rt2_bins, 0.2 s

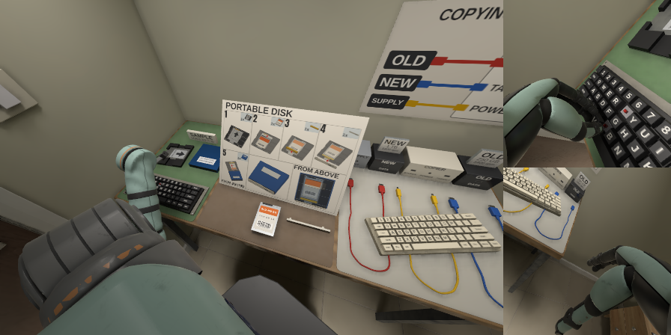R 299 -479 172, 0 0 -100, 100 0 0, 81, tips 13 -10 103, 18 89 104, 3 90 105. L 146 611 51, 0 0 -100, 33 -94 0, 11, tips 13 -27 105, 19 -51 106, 6 -51 106. Base. Head 39 43. Camera 127 52 551, 46 46 -76, 63 -77 -9

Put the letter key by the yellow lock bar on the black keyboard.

0 128 128 128 128 128 128 0 128 128 128 128 128 128 128 128 128 127 128 126 128 128 128 255 128 128 128 128 128 128 128 128 128 128 128 128 128 128
